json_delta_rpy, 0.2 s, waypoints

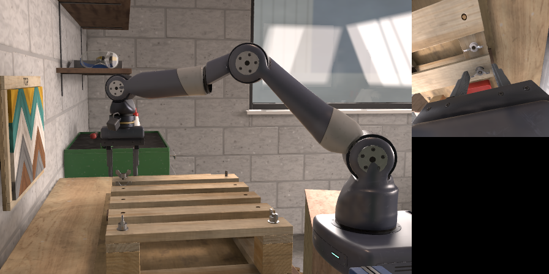R 648 -215 153, 0 -1 -100, 100 4 0, 53. Base. Camera 634 1035 403, -16 -98 -13, -99 17 1

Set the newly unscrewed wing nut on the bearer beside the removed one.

{"arm": {"position": {"x": 0.0, "y": 0.0, "z": -0.1}, "rotation": {"roll": -0.1, "pitch": -0.4, "yaw": 0.0}, "grip": 0.26}, "base": {"forward": 0.1, "left": 0.1, "turn_left": 0.0}}
